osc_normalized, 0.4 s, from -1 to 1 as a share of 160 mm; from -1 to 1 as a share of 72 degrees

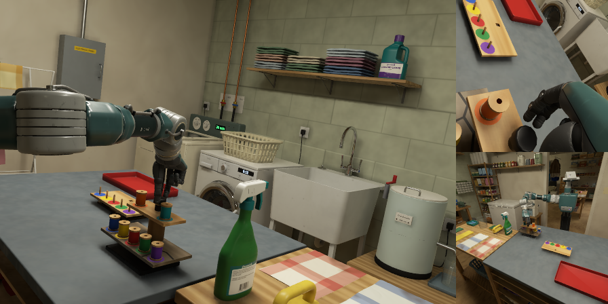R 565 -286 167, -1 0 -100, 77 64 0, 37, tips 15 21 124, 24 73 125, 7 73 125, -10 41 63, -22 40 56. Base. Camera -45 -1072 454, 72 68 -15, 69 -71 15

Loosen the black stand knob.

[-0.009, 0.005, 0.002, -0.001, 0.004, -0.473, 0.22, 0.000, 0.000, 0.000, 0.000, 0.000, 0.000, 0.000, 0.000, 0.000, 0.002, -0.002, 0.006, -0.003, 0.000, 0.008, 0.000, 0.000, 0.000]
